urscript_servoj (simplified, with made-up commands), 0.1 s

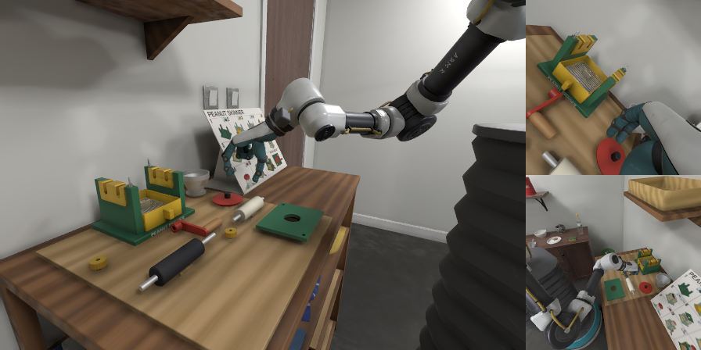R joints -17 45 118 4 -67 54, 397 -449 127, 10 -15 -98, 87 -47 16, 50, tips 15 14 125, 24 79 126, 6 79 125, -10 40 66, -21 39 60. Torso joints 449. Base. Camera 488 129 303, -23 -93 -29, -97 23 2
servoj([-0.2902, 0.7906, 2.0560, 0.0671, -1.1651, 0.9367])
rq_move(122)
set_thumb([0.015, 0.014, 0.125])
set_index([0.024, 0.079, 0.126])
set_middle([0.006, 0.079, 0.125])
set_ring([-0.010, 0.040, 0.066])
set_little([-0.021, 0.039, 0.060])
set_torso([0.449])
set_base([0.000, 0.000, 0.0000])

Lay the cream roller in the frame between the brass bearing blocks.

servoj([-0.3445, 0.7396, 2.0294, -0.0162, -1.1656, 1.1004])
set_index([0.024, 0.079, 0.125])
